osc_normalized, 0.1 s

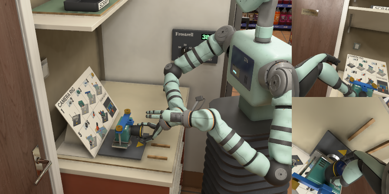R 483 -96 103, 92 -40 0, 8 18 -98, 42, tips 14 13 105, 18 68 105, 3 68 105. L 434 88 294, 26 -86 -45, -95 -16 -25, 81, tips 13 10 103, 18 -89 104, 3 -89 105. Base. Camera 695 1131 952, -17 -86 -48, -98 20 -1

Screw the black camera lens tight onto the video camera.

[0.002, 0.000, -0.003, 0.269, -0.114, 0.013, 0.32, 0.000, 0.000, 0.000, 0.000, 0.000, 0.000, 0.000, 0.000, 0.000, 0.000, 0.000, 0.000, 0.000, 0.000, 0.000, -1.00, 0.000, 0.000, 0.000, 0.000, 0.000, 0.000, 0.000, 0.000, 0.000, 0.000, 0.000, 0.000]
